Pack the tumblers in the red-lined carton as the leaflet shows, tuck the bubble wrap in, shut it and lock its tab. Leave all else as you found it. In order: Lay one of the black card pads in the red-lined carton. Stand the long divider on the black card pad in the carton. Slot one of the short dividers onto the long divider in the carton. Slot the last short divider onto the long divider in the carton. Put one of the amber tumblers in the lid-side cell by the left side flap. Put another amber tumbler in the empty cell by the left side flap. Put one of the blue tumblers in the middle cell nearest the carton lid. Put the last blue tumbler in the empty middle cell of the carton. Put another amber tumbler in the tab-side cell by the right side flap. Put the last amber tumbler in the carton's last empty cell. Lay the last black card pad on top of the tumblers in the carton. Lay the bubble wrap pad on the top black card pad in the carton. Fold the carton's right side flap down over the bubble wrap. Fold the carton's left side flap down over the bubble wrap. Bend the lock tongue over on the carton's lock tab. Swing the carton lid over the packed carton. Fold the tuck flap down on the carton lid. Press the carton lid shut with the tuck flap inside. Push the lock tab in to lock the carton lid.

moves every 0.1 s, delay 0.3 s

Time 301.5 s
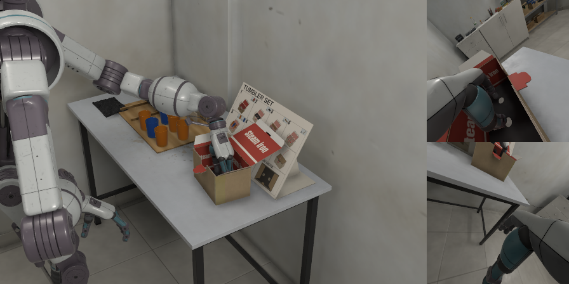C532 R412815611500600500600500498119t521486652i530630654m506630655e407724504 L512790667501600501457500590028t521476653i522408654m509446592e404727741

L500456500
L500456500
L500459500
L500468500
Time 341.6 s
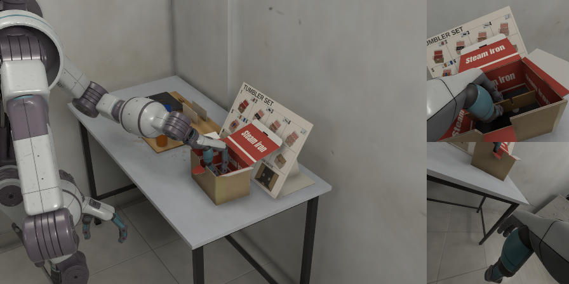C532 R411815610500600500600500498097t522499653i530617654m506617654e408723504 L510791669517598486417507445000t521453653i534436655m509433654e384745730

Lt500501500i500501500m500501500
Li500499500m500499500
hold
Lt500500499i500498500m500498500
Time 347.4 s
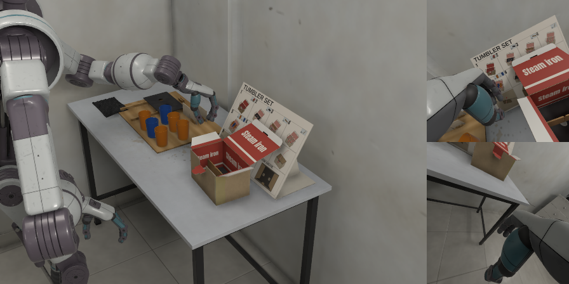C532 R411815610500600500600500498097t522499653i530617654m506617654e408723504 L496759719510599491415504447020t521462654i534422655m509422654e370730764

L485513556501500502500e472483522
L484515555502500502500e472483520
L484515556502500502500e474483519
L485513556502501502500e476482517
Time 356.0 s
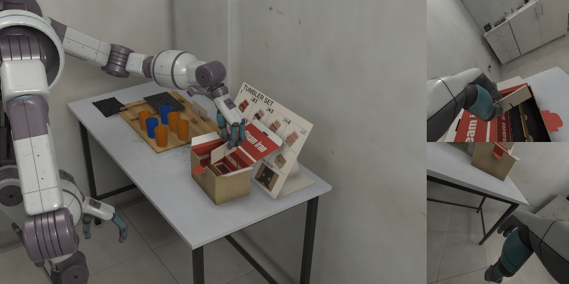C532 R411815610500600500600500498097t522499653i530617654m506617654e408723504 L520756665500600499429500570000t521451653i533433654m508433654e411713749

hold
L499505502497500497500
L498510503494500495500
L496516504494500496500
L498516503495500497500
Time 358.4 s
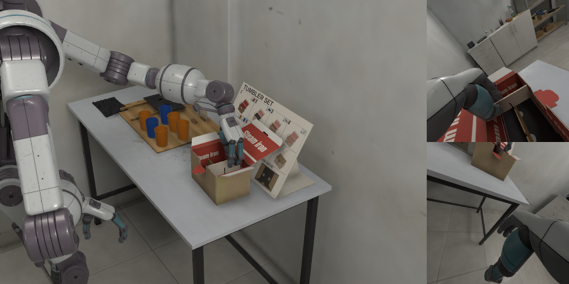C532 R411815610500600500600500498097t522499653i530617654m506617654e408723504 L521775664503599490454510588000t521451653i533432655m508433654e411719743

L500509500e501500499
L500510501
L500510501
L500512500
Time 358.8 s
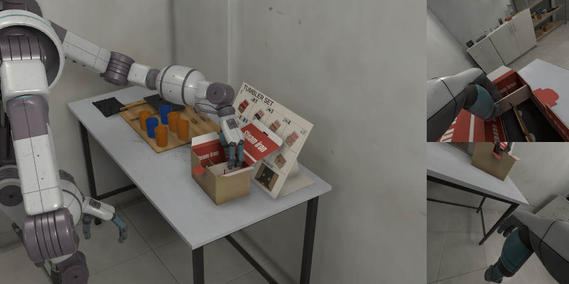C532 R411815610500600500600500498097t522499653i530617654m506617654e408723504 L521777664502600491454509588000t521451653i533432655m508433654e411719742

L500512500
L500510500
L500509499
L500510499t500489496i499507497m500505498
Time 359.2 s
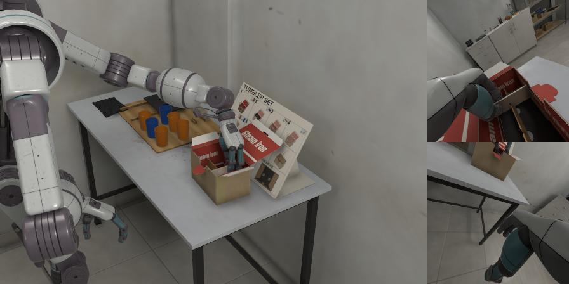C532 R411815610500600500600500498097t522499653i530617654m506617654e408723504 L521781664502600491453509588000t521451653i533432655m508433654e411720741

L500511500
L499513500
L500512500
L500511500
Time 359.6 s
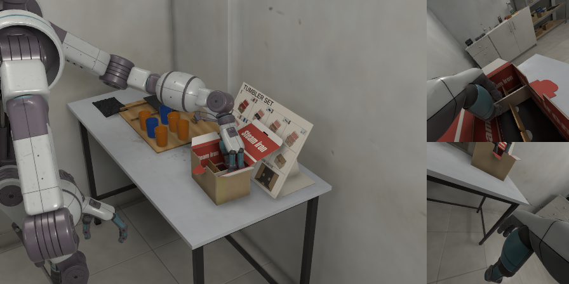C532 R411815610500600500600500498097t522499653i530617654m506617654e408723504 L522785664502600491453509588000t521451653i533433654m509432654e411721740

hold
hold
hold
hold
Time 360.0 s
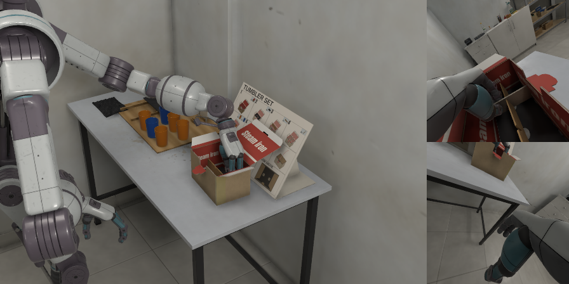C532 R411815610500600500600500498097t522499653i530617654m506617654e408723504 L521790664502600491454509588000t521451653i533433654m509432654e410723738

Lt500494498i500503499m500503499
Lt500501500i500501500m500501500
Li500499500m500499500
hold
Lt500501500i500499500m500499500
Li500499500m500498500
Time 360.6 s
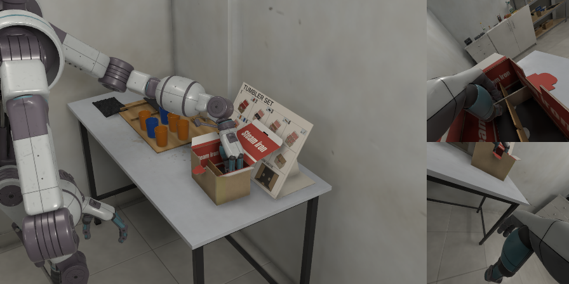C532 R411815610500600500600500498097t522499653i530617654m506617654e408723504 L521790664502600491453509588000t521453653i534432654m509432654e410723738

Lt500505500i500495500m500494500
Lt500505500i500494500
L500500500
Lt501502500
hold
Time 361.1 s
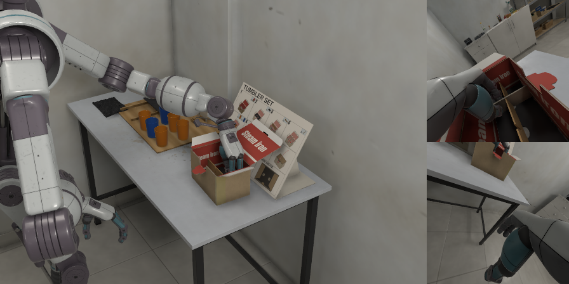C532 R411815610500600500600500498097t522499653i530617654m506617654e408723504 L521791664502600491453509588003t521454653i533431654m509430654e410723738

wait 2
L500491500t500504500i500497500m500497500
L500481500
L501468500
L500463500t500501500e504486513
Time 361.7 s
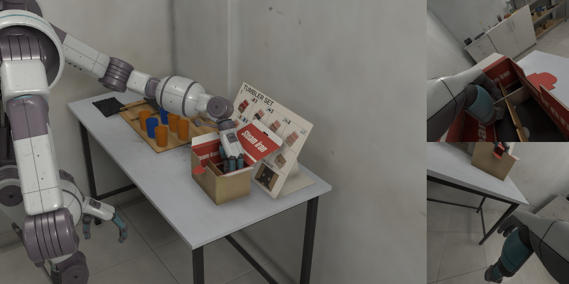C532 R411815610500600500600500498097t522499653i530617654m506617654e408723504 L521791664502600491453509588013t521459653i534425654m509425654e410723738

L500460500e505485514
L500459501e505485513
L499459501e505486512
L499458503500499500500e504485513
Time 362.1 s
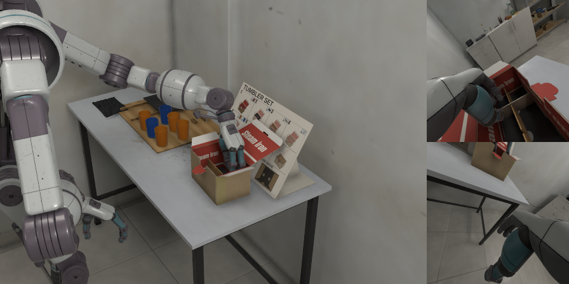C532 R411815610500600500600500498097t522499653i530617654m506617654e408723504 L521780664502600491453509588020t521462653i534422654m509422654e411720742

L497459511500497501500e499485517
L495463521500493501500e493487522
L491472534500489501500e483490529
L487486544500486501500
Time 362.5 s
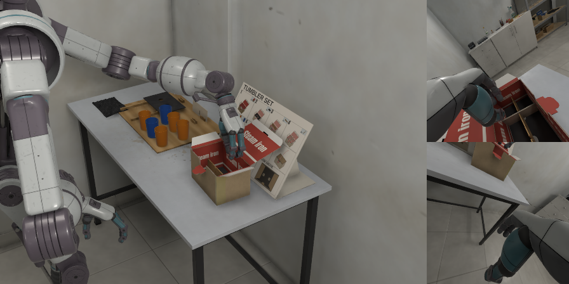C532 R411815610500600500600500498097t522499653i530617654m506617654e408723504 L521763665503600491453509588020t521462653i534422654m509422654e413714747

L485499553500483502500
L485507555500482502500
L485512556500482501500
L486513555501482501500
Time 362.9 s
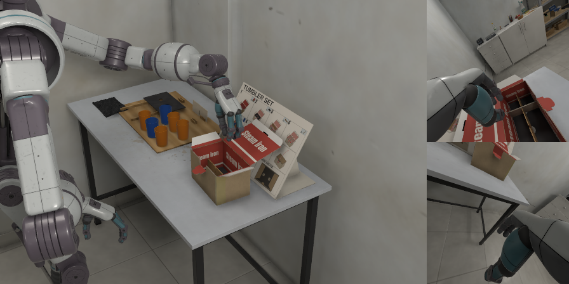C532 R411815610500600500600500498097t522499653i530617654m506617654e408723504 L518752677503600492441508581020t521462653i534422654m509422654e406710758

L485514556501482501500
L485513556501482501500e463498523
L485513556501482501500
L485513555501481501500
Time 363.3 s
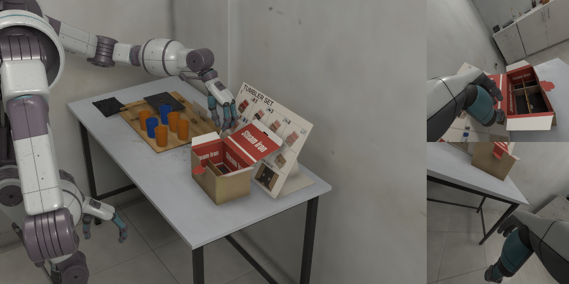C532 R411815610500600500600500498097t522499653i530617654m506617654e408723504 L512755699503600493423506563020t521462653i534422654m509422654e391711770

L485513555501481501500
L485513556501482501500
L485513556501482501500
L485514555501482501500
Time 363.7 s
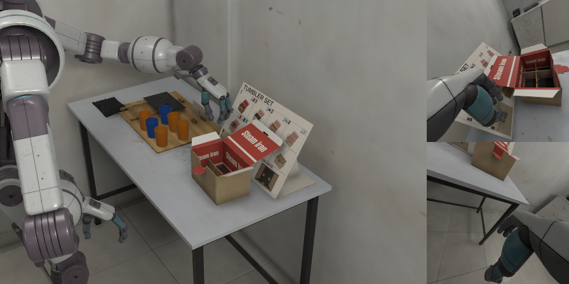C532 R411815610500600500600500498097t522499653i530617654m506617654e408723504 L506760722503600495409505541020t521462653i534422654m509422654e377711778

L485514555501482501500e474496510
L485513556502482501500
L485513556502481501500
L485513555501481501500
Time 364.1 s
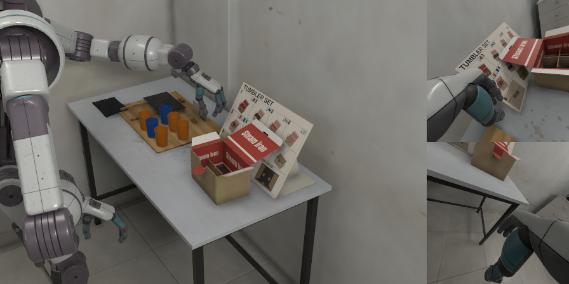C532 R411815610500600500600500498097t522499653i530617654m506617654e408723504 L500765744503600496402503517020t521462653i534422654m509422654e364711783

L485514556501482501500
L485513556501482501500
L485514555501482501500e487498504
L485513555502482501500e490497503
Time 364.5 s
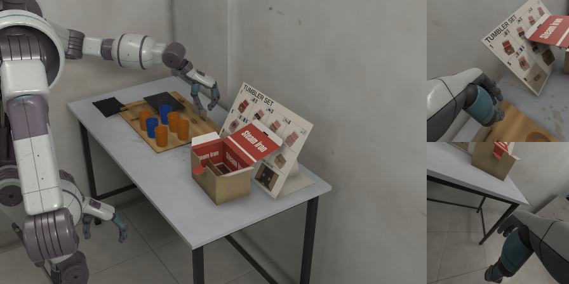C532 R411815610500600500600500498097t522499653i530617654m506617654e408723504 L494771767502600497400502491020t521462653i534422654m509422654e355710786

L486512552502482501500e493499502
L488510548501484501500
L490510537501488501500
L493507525501492501500
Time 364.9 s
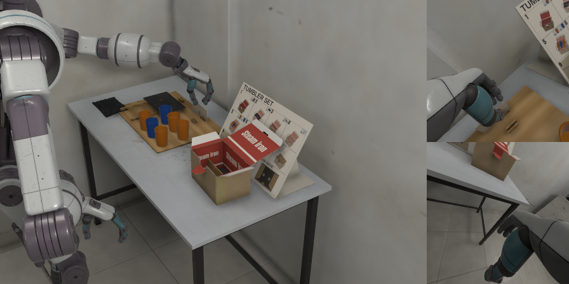C532 R411815610500600500600500498097t522499653i530617654m506617654e408723504 L488776789501600498406500467020t521462653i534422654m509422654e349709787

L497503512
L499501504501498500500
hold
hold
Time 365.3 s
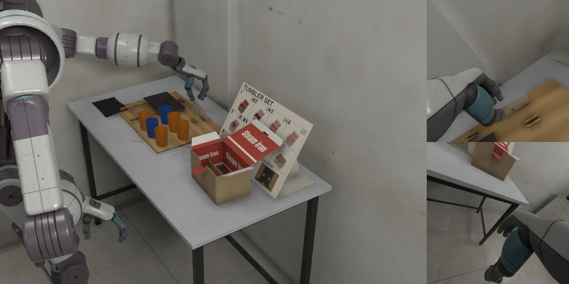C532 R411815610500600500600500498097t522499653i530617654m506617654e408723504 L484779805500600499413500451020t521462653i534422654m509422654e347709787

hold
hold
hold
L501506500
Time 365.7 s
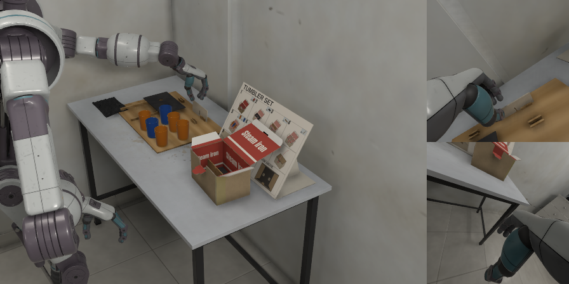C532 R411815610500600500600500498097t522499653i530617654m506617654e408723504 L484779806500600500414500449020t521462653i534422654m509422654e347709787

L501512501500499500500
L500517501
L501515502500499500500
L500514501
L500512500
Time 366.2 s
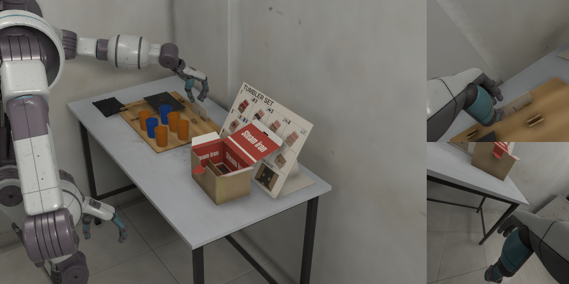C532 R411815610500600500600500498097t522499653i530617654m506617654e408723504 L484783806500600500414500448020t521462653i534422654m509422654e348710786

L499511500
L500508500
L500505500
hold
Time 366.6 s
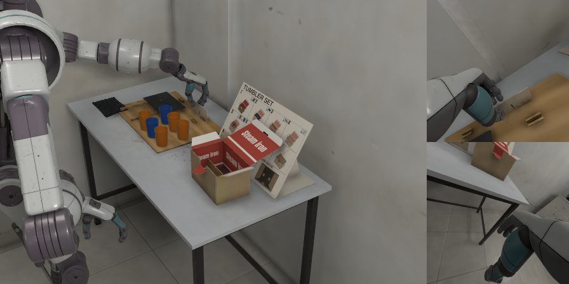C532 R411815610500600500600500498097t522499653i530617654m506617654e408723504 L484788807500600500415500448020t521462653i534422654m509422654e349712785

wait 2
Lt500497500i500503500m500503500
Lt500496500i500504500m500505500
Lt500496500i500504500m500505500
Lt500496500i500505500m500505500
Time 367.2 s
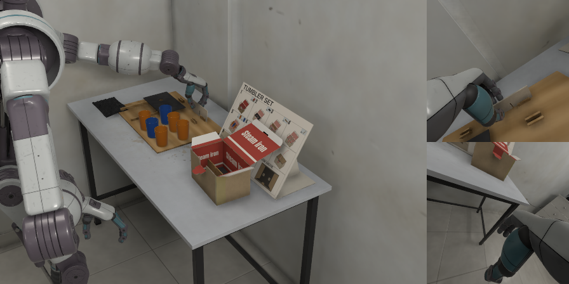C532 R411815610500600500600500498097t522499653i530617654m506617654e408723504 L484790807500600500415500448020t521462653i534422654m509422654e349713784

Lt500496500i500505500m500505500
Lt500496500i500505500m500505500
Lt500496500i500505500m500505500
Lt500496500i500505500m500505500
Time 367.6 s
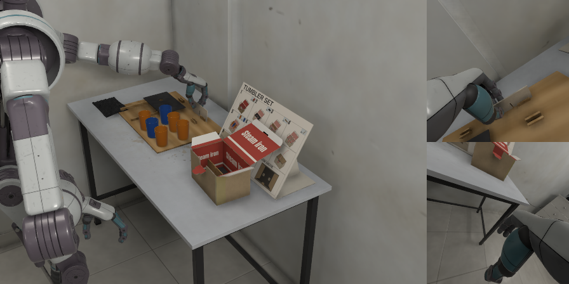C532 R411815610500600500600500498097t522499653i530617654m506617654e408723504 L484790807500600500415500448009t521457653i534428655m509428655e349713784

Lt500501500i500501500m500501500
Lt500495498i499502499m500502498
L500501500t501489496i499503498m499504497
Lt501486496i499505498m499506497
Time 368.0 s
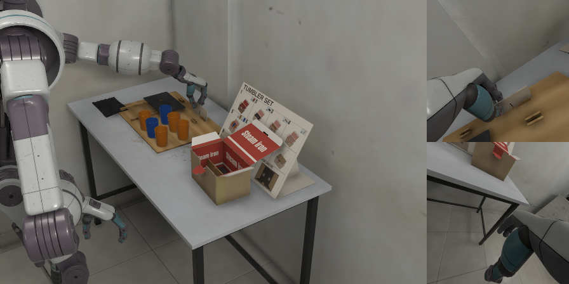C532 R411815610500600500600500498097t522499653i530617654m506617654e408723504 L484789807500600500415500448001t521454653i534433655m509434655e349713784

Li499505498
hold
Li499506498
hold
hold
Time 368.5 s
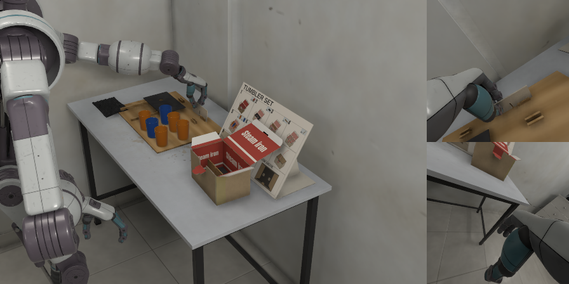C532 R411815610500600500600500498097t522499653i530617654m506617654e408723504 L484790807500600500415500448000t521452653i534434654m509434654e349713784

L500491500
L501481499
L502469493500502500500
L503466483500505500500e498486509
L507468468500510500500e500488508
L510475455500514500500e504493504
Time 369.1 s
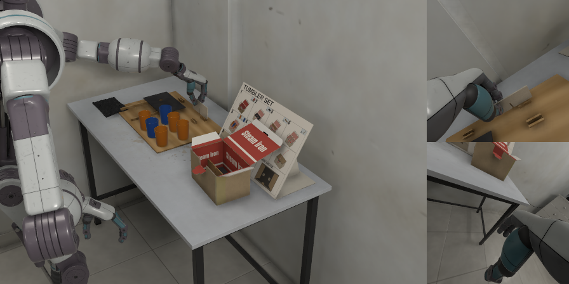C532 R411815610500600500600500498097t522499653i530617654m506617654e408723504 L485785806500600500415500448000t521452653i534434654m509434654e348712785

L512482447499516500500e507498500
L513482445499516499500e509499499
L513482445499516499500e511499499
L512483445500516500500
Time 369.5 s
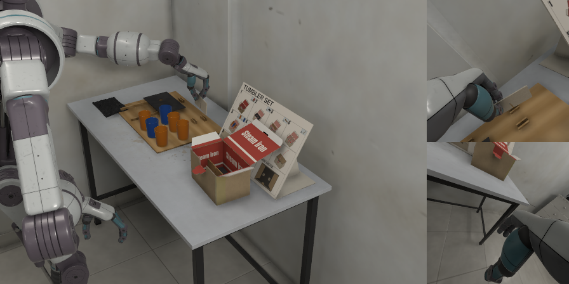C532 R411815610500600500600500498097t522499653i530617654m506617654e408723504 L487773792501600501408501461000t521452653i534434654m509434654e348708788

L513481445500517500500
L513481445499517499500
L513482446499517499500
L512483446499516500500
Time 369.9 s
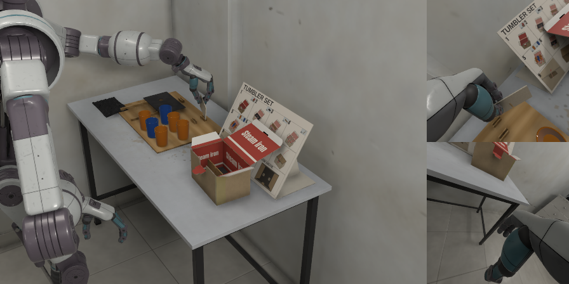C532 R411815610500600500600500498097t522499653i530617654m506617654e408723504 L492767773501600500402501480000t521452653i534434654m509434654e352708787

L513481445499516500500
L513481445499516499500e526499494
L513482445499516499500
L513482446499516499500
